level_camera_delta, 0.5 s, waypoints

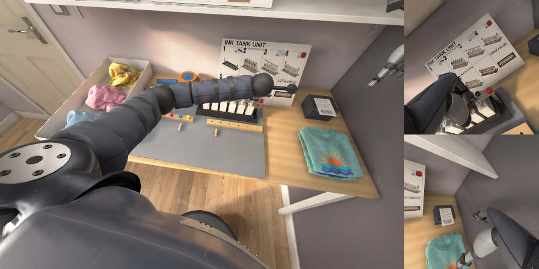R 527 276 390, 0 100 0, 81 0 58, 96, tips 15 -12 123, 21 106 124, 4 106 125, -13 107 122, -28 104 102. L 231 468 514, 10 98 18, -18 20 -96, 0, tips 21 -45 80, 17 -49 125, 6 -43 75, -10 -40 66, -22 -38 60. Base. Head 27 56. Camera 618, 0 83 56, 100 0 0

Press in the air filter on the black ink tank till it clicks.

R500500500500499500500 L499516496511500494500t500499500i500500500m500500500r500500500l499500501 B500500500 E499499
